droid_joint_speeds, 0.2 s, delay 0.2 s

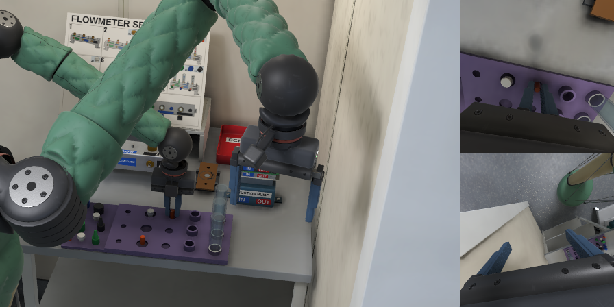R joints 121 14 52 130 49 91 26, 81 -650 565, 0 0 -100, 0 100 0, 110. L joints 94 -6 -119 85 97 -61 100, 670 -286 31, 0 0 -100, 20 -98 0, 15. Torso joints 759. Base. Camera -871 -811 1272, 82 20 -54, 28 -96 7

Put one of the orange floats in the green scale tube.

[0.00, 0.00, 0.00, 0.00, 0.00, 0.00, 0.00, 0.00, 0.03, 0.02, 0.03, 0.03, 0.02, -0.03, 0.00, 0.92, 0.001, 0.000, 0.000, 0.00]
